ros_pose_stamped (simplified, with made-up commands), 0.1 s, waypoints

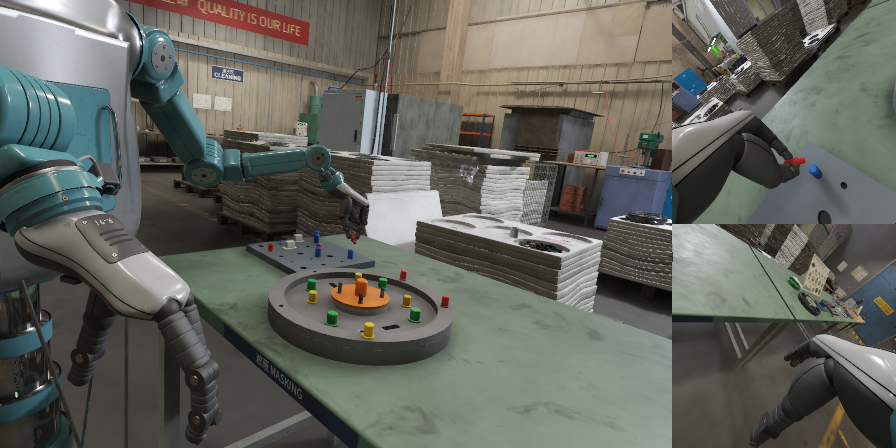R 473 -206 137, 0 0 -100, 100 0 0, 96, tips 15 -12 123, 21 106 124, 4 106 125. L 389 627 79, 10 -14 -99, -78 -63 1, 1, tips 16 -34 124, 16 -56 125, 7 -45 63. Base. Camera 694 -434 342, -31 93 -21, 94 34 9
right_pose: {position: {x: 0.4733, y: -0.2063, z: 0.1371}, orientation: {x: 0.707, y: 0.707, z: 0.000, w: 0.000}}
right_gripper: {position: 0.0960}
right_thumb: {thumb_x: 0.0150, thumb_y: -0.0120, thumb_z: 0.1231}
right_index: {index_x: 0.0212, index_y: 0.1056, index_z: 0.1243}
right_middle: {middle_x: 0.0040, middle_y: 0.1063, middle_z: 0.1253}
left_pose: {position: {x: 0.3888, y: 0.6269, z: 0.0787}, orientation: {x: 0.900, y: -0.428, z: 0.075, w: 0.040}}
left_gripper: {position: 0.0012}
left_thumb: {thumb_x: 0.0160, thumb_y: -0.0344, thumb_z: 0.1241}
left_index: {index_x: 0.0160, index_y: -0.0564, index_z: 0.1255}
left_middle: {middle_x: 0.0069, middle_y: -0.0447, middle_z: 0.0630}
base: {forward: 0.0000, left: 0.0000, turn_left: 0.000}

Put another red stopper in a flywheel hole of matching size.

right_pose: {position: {x: 0.4733, y: -0.2063, z: 0.1380}, orientation: {x: 0.707, y: 0.707, z: 0.000, w: 0.000}}
left_pose: {position: {x: 0.3937, y: 0.6193, z: 0.0790}, orientation: {x: 0.898, y: -0.438, z: 0.042, w: 0.023}}
left_gripper: {position: 0.0007}
left_thumb: {thumb_x: 0.0176, thumb_y: -0.0439, thumb_z: 0.1211}
left_index: {index_x: 0.0175, index_y: -0.0483, index_z: 0.1224}
left_middle: {middle_x: 0.0068, middle_y: -0.0446, middle_z: 0.0635}
base: {forward: -0.0001, left: 0.0001, turn_left: 0.000}
